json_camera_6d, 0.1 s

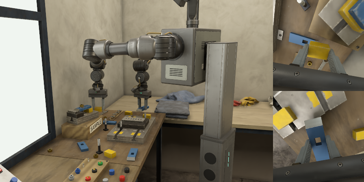R 42 112 1697, 1 98 21, -85 -10 51, 36. L -240 107 1592, 0 98 21, -100 -2 9, 47. Base. Camera 542, -1 -98 -21
{"right": {"position": [0.042, 0.112, 1.697], "rotation": [-0.524, 0.188, -0.831, -0.852, -0.102, 0.514], "gripper": 0.036}, "left": {"position": [-0.240, 0.107, 1.592], "rotation": [-0.090, 0.214, -0.973, -0.996, -0.022, 0.088], "gripper": 0.047}, "base": [0.000, 0.000, 0.000]}

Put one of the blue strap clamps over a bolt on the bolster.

{"right": {"position": [0.047, 0.099, 1.647], "rotation": [-0.432, 0.197, -0.880, -0.902, -0.081, 0.424], "gripper": 0.026}, "left": {"position": [-0.201, 0.108, 1.553], "rotation": [-0.117, 0.210, -0.971, -0.993, -0.020, 0.116], "gripper": 0.038}, "base": [0.000, 0.000, 0.000]}
